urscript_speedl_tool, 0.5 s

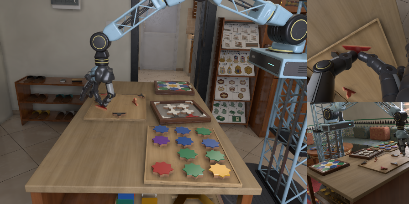R -221 389 1035, 0 100 -1, -85 0 52, 0, tips 0 -12 174, 30 108 169, 0 9 176, -30 109 169. Base. Camera 466, 1 34 94, 100 -4 0

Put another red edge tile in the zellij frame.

speedl(in_tool([-0.146, -0.181, -0.011, 0.00, -0.01, 0.62]), a=5)
rq_move(255)
set_thumb([0.000, 0.006, -0.004])
set_index([0.000, -0.009, 0.005])
set_middle([0.000, -0.010, -0.008])
set_ring([0.000, -0.010, 0.004])
set_base([0.000, 0.000, 0.000])
